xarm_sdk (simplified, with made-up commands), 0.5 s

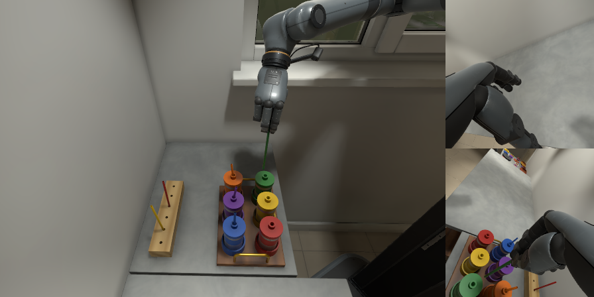R 339 -415 337, 6 5 -100, 73 68 7, 0, tips 17 43 124, 24 51 125, 6 53 125, -13 41 63. L 429 85 303, 0 0 -100, -100 0 0, 96, tips 17 13 122, 29 -106 123, 6 -107 125, -18 -107 121. Base. Camera 661 -81 686, -35 -64 -69, -87 49 -1
right.set_servo_cartesian([339.5, -414.8, 336.6, 175.7, 0.2, 133.2])
right.set_gripper_position(0)
right.move_thumb(16.5, 42.8, 123.9)
right.move_index(23.8, 51.2, 124.6)
right.move_middle(5.6, 52.5, 124.8)
right.move_ring(-13.2, 40.7, 63.1)
left.set_servo_cartesian([429.4, 84.8, 303.0, 180.0, 0.0, -90.0])
left.set_gripper_position(850)
left.move_thumb(16.8, 12.6, 122.0)
left.move_index(29.1, -106.0, 123.5)
left.move_middle(5.6, -106.9, 124.6)
left.move_ring(-18.0, -107.0, 121.0)
base.move(0.0, 0.0, 0.0)

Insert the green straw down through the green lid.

right.set_servo_cartesian([331.1, -413.1, 338.7, 175.9, 0.1, 134.1])
right.move_thumb(16.6, 45.2, 123.2)
right.move_index(24.0, 50.3, 124.3)
right.move_middle(5.6, 50.9, 124.1)
right.move_ring(-13.2, 40.7, 63.0)
left.set_servo_cartesian([429.8, 84.6, 302.6, 180.0, 0.0, -90.0])
base.move(0.1, 0.0, 0.0)
